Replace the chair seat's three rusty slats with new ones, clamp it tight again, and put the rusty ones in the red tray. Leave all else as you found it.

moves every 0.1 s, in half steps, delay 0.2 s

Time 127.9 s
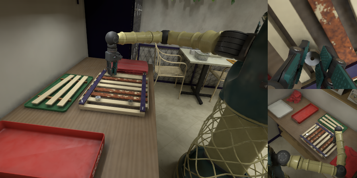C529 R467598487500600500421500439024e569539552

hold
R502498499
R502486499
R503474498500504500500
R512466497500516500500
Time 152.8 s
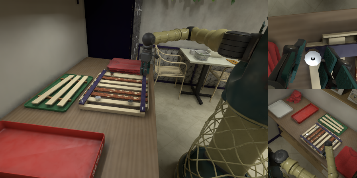C529 R526597494500600500437500422037e621532568

R502500499500602500500
R502500499500602500500
R502498499500602500500
R499498498501600502500
R499500498501602502500
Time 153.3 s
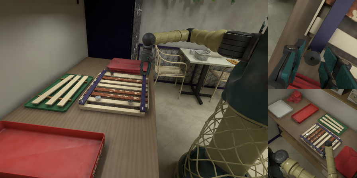C529 R526597494500600500400500506037e622536568

R502500499500602500500
R502498499500600500500
R500498500501600502500
R500500500501602502500e503506501
R502500499500602500500
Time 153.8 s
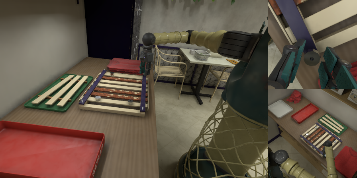C529 R526596494500600500439500579037e622539567

R502498499500602500500
R502498499500602500500
R501500497501600502500
R499500498501602502500
R500498500500602500500
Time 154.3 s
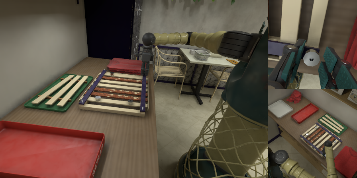C529 R526597494500600500529500596037e622542567

R502498499500602500500
R502500499500602500500
R502500499501600502500
R500498500501598502484
R500498500500566500500
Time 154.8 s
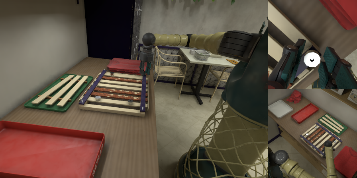C529 R526597494500600500595500532037e622546567

hold
R500500500500470500500
R500500500500424500500
R500500500500402500500
R500500500500396500500
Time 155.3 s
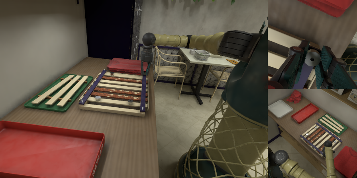C529 R526596494500600500599500511024e622548566

R500500500500396500500
R500500500500396500500
R500500500500398500500
R500500500500398500500
R500500500500398500500
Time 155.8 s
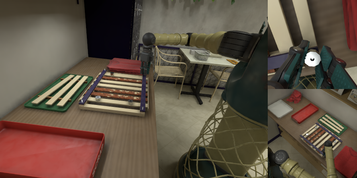C529 R526596494500600500549500587024e622544567

R500500500500398500500
R500500500500398500500
R500500500500398500500
R501500502500398500500
R501500502500398500500
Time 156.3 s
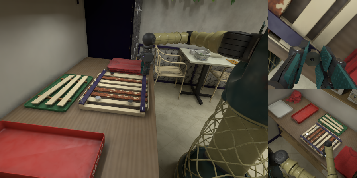C529 R526596494500600500449500586024e622539567

R498500501502398499500
R498500501502398499500
R498500501500398500500
R499500503500400500500
R499500503500400500500
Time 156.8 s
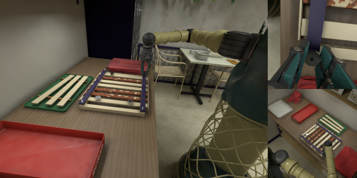C529 R526596494500600500402500517024e621536568

R498500501500398500500
R498500501500398500500
R498500501502398499500
R498500501502398499500
R500500500500400500500
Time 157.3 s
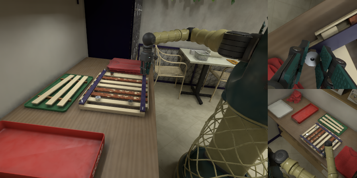C529 R526596494500600499429500430024e622534568

R500500500500398500500
R501500502500398500500
R500500500500418500514
R500502500500456500512
hold
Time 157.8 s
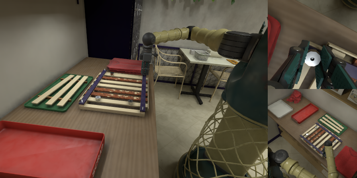C529 R526596494500600500514500401024e621531568

R500498500
hold
hold
hold
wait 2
R502500499501542502500
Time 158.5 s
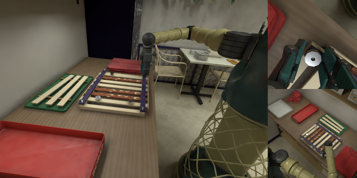C529 R526597494500600500525500403036e621530568

R502500499501584502500e503504501
R500498500500600500500
R500498500500602500500
R502498499500600500500
R502498499500600500500
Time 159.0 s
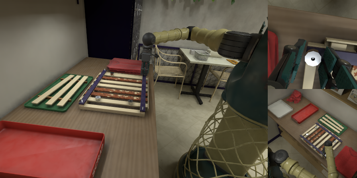C529 R526596494500600500458500409036e621532568

R502498499500602500500
R500500500501602502500
R500500500501602502500
R502498499500602500500e500504500
R501498497500602500500
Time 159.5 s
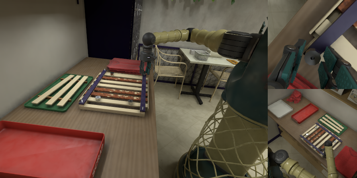C529 R526596494500600500404500472036e621535568

R501498497500600500500
R502500499500600500500
R500500500501602502500
R500498500501602502500
R502498499500602500500
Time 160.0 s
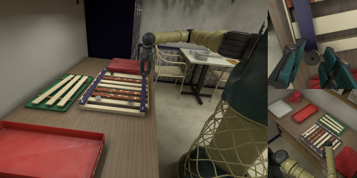C529 R526596494500600500428500569036e622538568

R502500499500602500500
R500500500501600502500
R500498500501602502500
R501498497500602500500
R501500497500600500500
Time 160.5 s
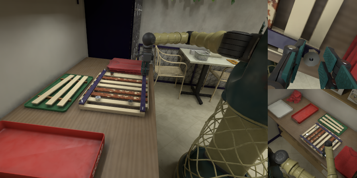C529 R526596494500600500505500600036e622541567

R502500499500600500500
R502498499501602502500
R502498499501598502485
R500500500500566500500
R500500500500524500500
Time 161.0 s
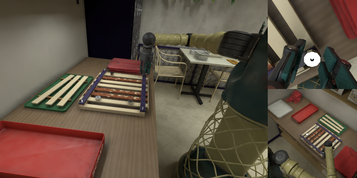C529 R526596494500600500588500547031e622546567

R500500500500470500500
R500500500500424500500
R500500500500402500500
R500500500500398500500
R500498500500398500500
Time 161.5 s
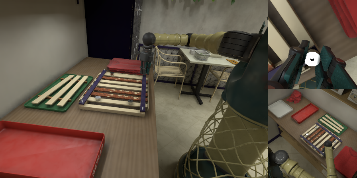C529 R526596494500600500574500567024e622545567

R500498500500398500500
R500498500502398499500
R500498500502398499500
R500498500500398500500
R501498502500398500500
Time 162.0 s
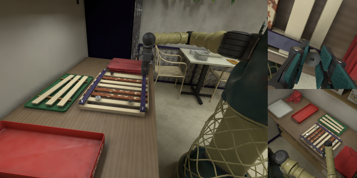C529 R526596494500600500479500598024e622540567

R501498502500398500500
R501498502500398500500
R500498500500398500500
R498498501502398499500
R498498501502398499500
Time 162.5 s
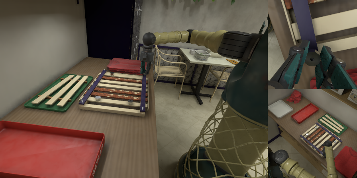C529 R526596494500600500412500548024e622538568

R499498503500400500500
R499498503500400500500
R499498503500398500500
R498498501502398499500
R498498501503398501500
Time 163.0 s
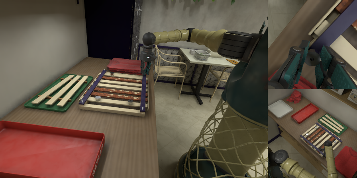C529 R526596494500600499410500456023e622535568

R498498501501398502500
R498498501500400500500
R498496501500400500500
R498496501500398500495
R498494501501414502500
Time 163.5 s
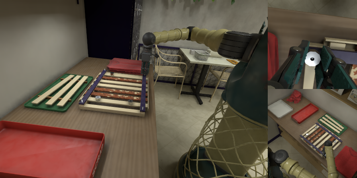C529 R526596494500600500493500400023e621531568

R500492500501440502500
R500494500500466500500
hold
hold
R500496500501504502500
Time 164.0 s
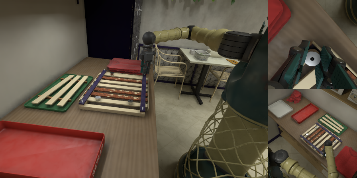C529 R526595494500600500540500409023e621530568

R500486500501516502500
R500476500500530500500e500492500
R499480491500536500500
R500490478500538500500
R497500463500538500500
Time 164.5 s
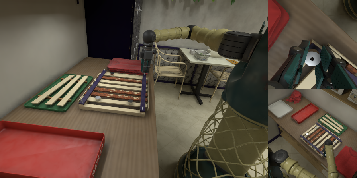C529 R526592493500600500523500403023e621529568

R491506455500536500500
R479510459500536500500
R467512469500538500500
R454512483500538500500
R448514494501536502500
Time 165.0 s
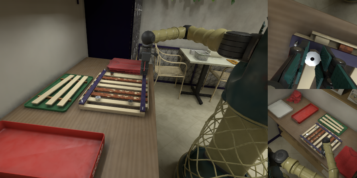C529 R522593484500600500488500401023e609530566

R451514502501536502500
R459514504499536503500
R472512502499538503500
R486510500500538500500
R494508499500536500500
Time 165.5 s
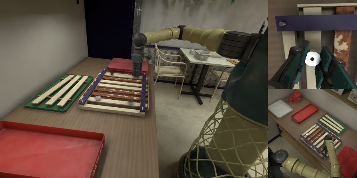C529 R510597484500600500458500409023e600531565

R499506498501534502500
R502502499501522502500
hold
hold
R502500499500500500517
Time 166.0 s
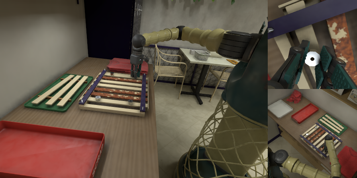C529 R509599484500600501435500424023e598532564

hold
hold
R500496500
R500484500
R501472497500502500500
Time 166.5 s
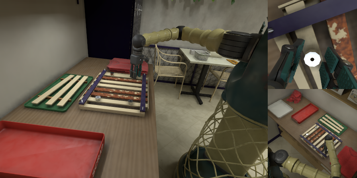C529 R509599484500600500435500424040e599532564

R505466487500506500500
R509466474500512500497e488496496
R512476461500522500500e479492495
R514488449500532500500
R516496446500536500500
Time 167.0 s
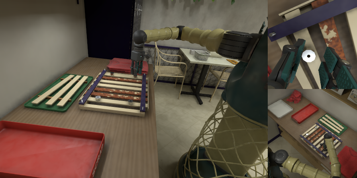C529 R510592480499600500430500429037e598532564

R518498444500536500500
R517498443500536500500
R517500443500534500500
R518500444499534498500
R518500444497536499500
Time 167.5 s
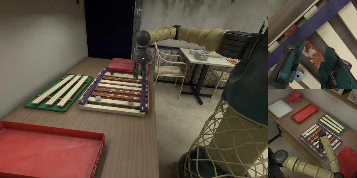C529 R515591464499600501409500458037e587532560

R518500444498536501500
R518498444500536500500
R518500444500536500500
R516502446500534500500
R515508454500530500500
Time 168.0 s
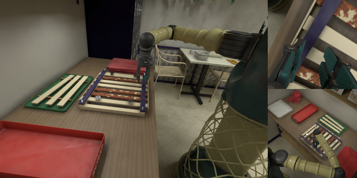C529 R520591449500600501400500491037e575532556

R511512463498524501500
R507508478498514501500
hold
hold
hold
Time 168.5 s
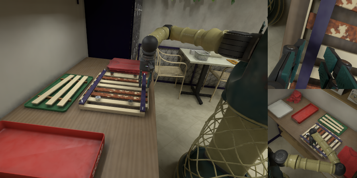C529 R522593441499600501400499509037e569531552

R501514497500498500500
R501528497
R500530500500498500500
R500522500
R502512499
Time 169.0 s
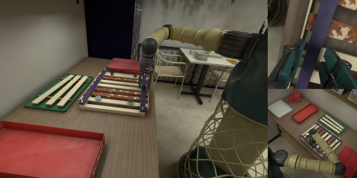C529 R522597441500600500400500508037e568531552

hold
hold
R501498502500500500479
hold
hold
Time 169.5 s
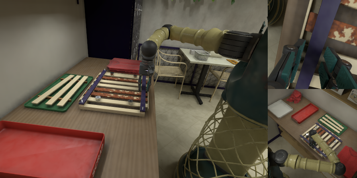C529 R522599441499600500400499508037e568531552

R501500497
hold
hold
hold
R500488500e500494500
R500478500
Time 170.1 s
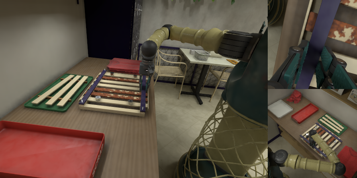C529 R522599441499600500400499508025e568531552

R502468499
R502464499500502500500
R497470502500514500500
R493480507500528500500
R492488510500536500500
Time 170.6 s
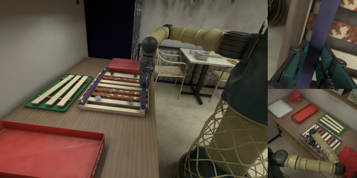C529 R522593441500600500400500508025e569531552

R491492511500536500500
R489496512500536500500
R489498512500536500500
R491498511500536500500
R491496511500536500500
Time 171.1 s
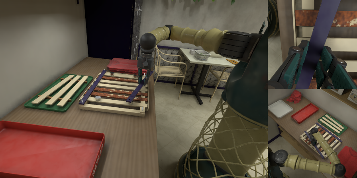C529 R519591444500600500409500542025e571532553

R491496511501536502500e505492504
R489498512501536502500e508496504
R491498511500536500500e508504504
R489496512500536500500e507500503
R492500513500538500500e507500503
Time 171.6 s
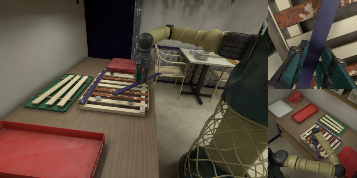C529 R516590448500600500429500571025e573532554

R491496511500538500500
R491498511500536500500
R488496511501536502500
R489498512501536502500
R491498511500536500500
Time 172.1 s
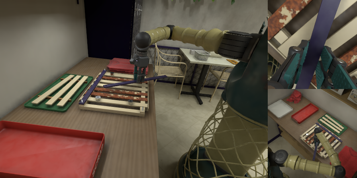C529 R513591451500600500458500591025e574532555

R491498511500536500500
R491500511501538502500
R491504511501536502500
R492508510500534500500
R496518508500524500500
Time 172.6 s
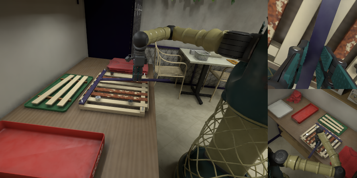C529 R510591454500600500493500600025e576533556

R498528504500512500500
R500528500
R502522499e501494502
R502512499e501494502
R502506499e501496502
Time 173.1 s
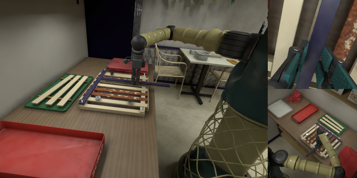C529 R509597456500600500508500600025e576533556

hold
hold
R502500499500502500515
R500500500500502500514
hold
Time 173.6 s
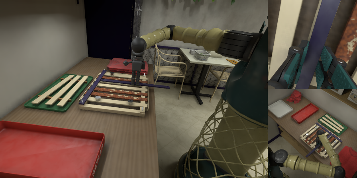C529 R509599456500600500508500600026e576532556

R502496499
R502484499
R499472498
R488464496500494500500
R477462494500486500500
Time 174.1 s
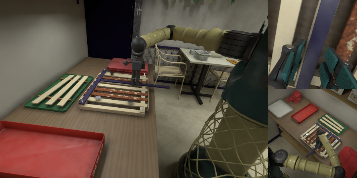C529 R509597456500600500509500600039e576532556

R464472493500476500500
R457482493500466500500
R452488494500462500500
R451492492500462500500
R450494490501464502500
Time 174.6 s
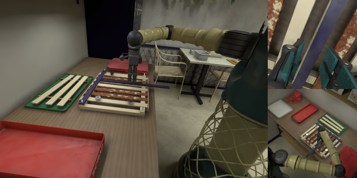C529 R501590455500600500491500600039e571532553

R448494492501464502500
R449494493500464500500
R451496492500462500500
R451496492501462502500
R451496492501462502500
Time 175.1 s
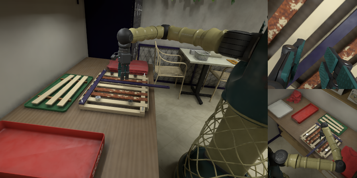C529 R486588453501600500455500589039e560531547

R451498492500464500500
R452498489498464501500
R452500489499464503500
R453500491501462502500
R453502491501462502500
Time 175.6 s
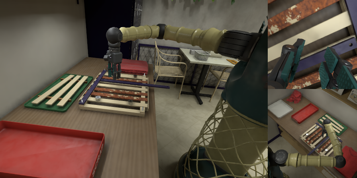C529 R474588451501600500429501571039e553530542

R452502489500464500500
R454502490500464500500
R454504490501462502500
R454504490501462502500
R454506490501464502500
